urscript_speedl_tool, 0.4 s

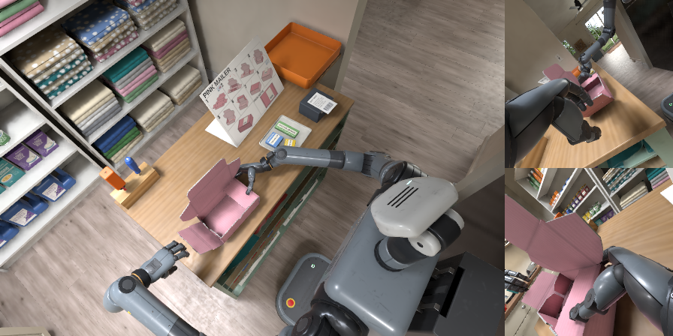R -121 1043 474, -45 20 -87, -86 18 48, 96, tips 20 -5 123, 29 108 123, 6 107 124, -18 107 121. L -307 986 179, 19 94 27, -58 33 -74, 44, tips 17 -16 123, 26 -77 125, 6 -77 125, -15 -77 121. Base. Camera 1970, -5 88 47, 100 6 0

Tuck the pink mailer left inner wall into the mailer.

speedl(in_tool([0.000, 0.000, 0.000, 0.00, 0.00, 0.00]), a=5) # right
rq_move(0) # right
set_thumb([0.000, 0.000, 0.000]) # right
set_index([-0.002, 0.000, -0.001]) # right
set_middle([0.000, 0.000, 0.000]) # right
set_ring([0.000, 0.000, 0.000]) # right
speedl(in_tool([-0.020, -0.010, 0.066, 0.06, 0.03, 0.06]), a=5) # left
rq_move(138) # left
set_thumb([0.000, 0.000, 0.000]) # left
set_index([0.000, 0.000, 0.000]) # left
set_middle([0.000, 0.000, 0.000]) # left
set_ring([0.000, 0.000, 0.000]) # left
set_base([0.000, 0.000, 0.000])
